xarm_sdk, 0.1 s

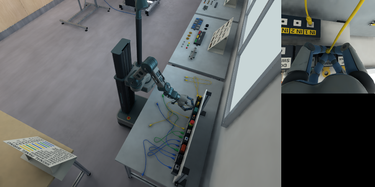R 582 -157 159, 84 14 -53, 25 76 60, 8, tips 0 -19 155, 16 0 155, 0 8 151, -9 0 151. Base. Camera 506 -1026 1385, -25 54 -81, 91 41 -1
arm.set_servo_cartesian([582.3, -156.6, 159.5, 131.6, 37.0, 127.8])
arm.set_gripper_position(40)
arm.move_thumb(0.0, -18.8, 155.2)
arm.move_index(15.7, 0.0, 154.6)
arm.move_middle(0.0, 7.8, 151.3)
arm.move_ring(-8.8, 0.0, 151.0)
base.move(0.0, 0.0, 0.0)

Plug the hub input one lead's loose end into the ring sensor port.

arm.set_servo_cartesian([586.6, -156.3, 161.1, 130.7, 37.6, 127.5])
arm.set_gripper_position(0)
arm.move_thumb(0.0, -0.8, 144.7)
arm.move_index(-9.8, 0.0, 136.6)
arm.move_middle(0.0, -11.2, 136.8)
arm.move_ring(10.7, 0.0, 136.5)
base.move(0.2, 0.0, 0.0)
